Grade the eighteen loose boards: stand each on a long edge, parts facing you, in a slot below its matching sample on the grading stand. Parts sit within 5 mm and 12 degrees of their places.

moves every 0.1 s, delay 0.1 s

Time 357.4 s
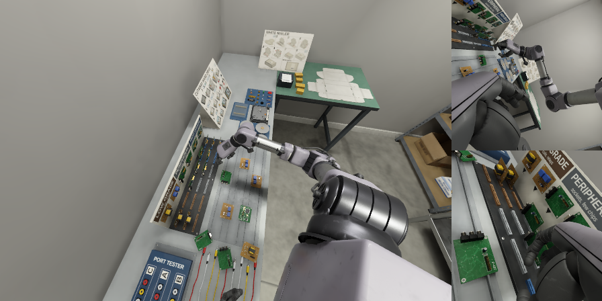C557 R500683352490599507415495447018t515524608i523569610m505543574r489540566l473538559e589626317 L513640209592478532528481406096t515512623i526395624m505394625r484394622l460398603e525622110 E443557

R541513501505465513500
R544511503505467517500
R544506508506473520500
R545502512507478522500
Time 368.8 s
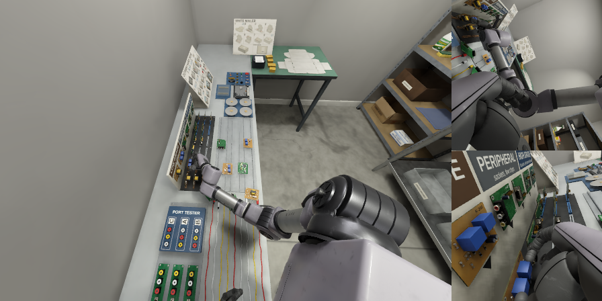C557 R450690352426567509513501599024t516520608i523574610m505545563r488543556l472540551e543652269 L513640209592478532528481406096t515512623i526395624m505394625r484394622l460398603e525622110 E443557

hold
Rt500499500
Rt500499500i500501500
Rt500497500i500503501
Rt500496501i500504502
Ri500502501m500499503r500499502l500499502
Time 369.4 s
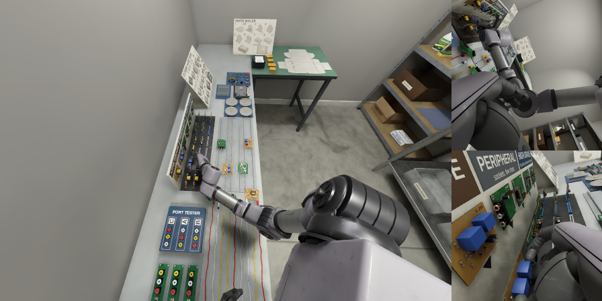C557 R450690352426567509513501599028t516517608i524576610m505545563r488543556l472540551e543652269 L513640209592478532528481406096t515512623i526395624m505394625r484394622l460398603e525622110 E443557

Rt500499501m500500506r500499505l500499504
R501499500m500500506r500499505l500499505
R503492500m500500506r500499506l500499505
R509484499500500498500t499500500m500499505r500499505l500499504
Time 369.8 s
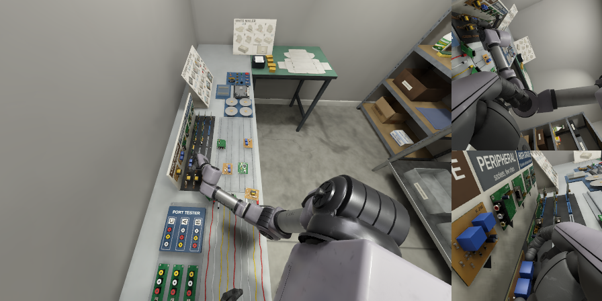C557 R450690352426567509513501599032t516514610i524578611m505544568r488541560l473539554e543652269 L513640209592478532528481406096t515512623i526395624m505394625r484394622l460398603e525622110 E443557

R523478498499501489500l500499503
R538476496498502479500m500500502
R549480493497503471500r500500501l500500501
R555487492497503467500
